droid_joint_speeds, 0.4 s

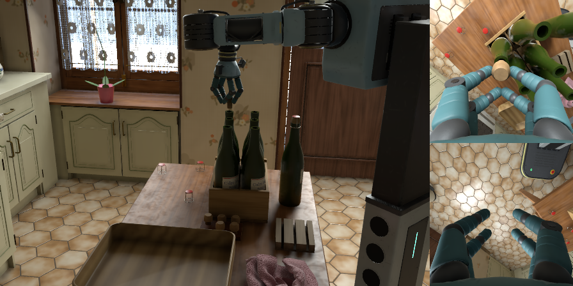R joints 108 110 -105 127 86 -95 -79, 308 -440 393, 0 0 -100, -10 99 0, 33, tips 19 -25 131, 19 25 131, -19 25 131, -19 -25 131. L joints 84 49 -93 106 -96 84 -112, 458 183 342, 0 0 -100, -98 -18 0, 21, tips 18 18 130, 19 -19 131, -19 -6 126, -19 7 126. Torso joints 868. Base. Camera -685 1125 724, 74 -58 -34, -61 -79 1

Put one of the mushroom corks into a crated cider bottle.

[0.00, 0.00, 0.00, 0.00, 0.00, 0.00, 0.00, 0.71, 0.000, 0.000, 0.000, 0.000, 0.000, 0.000, 0.000, 0.000, 0.000, 0.000, 0.000, 0.000, -0.03, 0.01, -0.03, 0.03, -0.07, -0.04, 0.00, 0.95, 0.000, 0.000, 0.000, 0.000, 0.000, 0.000, 0.000, 0.000, 0.000, 0.000, 0.000, 0.000, 0.000, 0.000, 0.000, 0.000]
